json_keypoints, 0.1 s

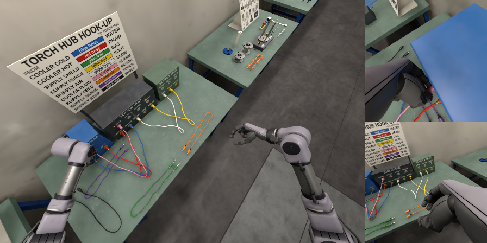R 420 -242 278, -28 63 -72, 95 27 -14, 23, tips 15 28 124, 22 66 125, 5 66 125, -11 40 66, -27 38 59. L 393 496 129, 47 -21 -86, 66 -56 50, 8, tips 15 -34 124, 21 -58 125, 5 -56 125, -11 -40 65, -27 -38 58. Base. Head 0 64. Camera 222 0 873, 44 0 -90, 0 -100 0
{"right": {"points": [454.0, -318.5, 364.2, 399.5, -248.0, 281.1, 440.3, -236.6, 275.0], "thumb": [15.2, 28.2, 124.4], "index": [22.2, 66.0, 125.4], "middle": [5.0, 65.9, 125.3], "ring": [-11.3, 40.4, 65.9], "little": [-27.1, 37.9, 59.3]}, "left": {"points": [337.0, 521.5, 231.5, 402.5, 488.1, 135.6, 384.0, 503.8, 121.6], "thumb": [14.6, -34.0, 124.2], "index": [21.4, -58.3, 125.5], "middle": [5.0, -55.7, 125.1], "ring": [-11.3, -40.0, 64.7], "little": [-27.2, -38.0, 58.0]}, "base": [0.0, 0.0, 0.000], "head": [0.000, 1.116]}

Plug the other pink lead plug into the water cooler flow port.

{"right": {"points": [454.1, -318.4, 364.2, 399.5, -247.9, 281.1, 440.5, -236.5, 275.0], "thumb": [15.1, 27.5, 124.4], "index": [22.7, 66.4, 125.2], "middle": [5.0, 66.3, 125.5], "ring": [-11.5, 40.4, 66.0], "little": [-27.4, 37.8, 59.4]}, "left": {"points": [340.3, 524.7, 235.3, 404.1, 494.3, 137.8, 390.6, 505.9, 127.5], "thumb": [17.6, -56.0, 115.2], "index": [20.4, -46.3, 120.5], "middle": [5.0, -45.7, 119.1], "ring": [-11.3, -40.0, 61.7], "little": [-27.1, -38.0, 56.2]}, "head": [0.001, 1.116]}
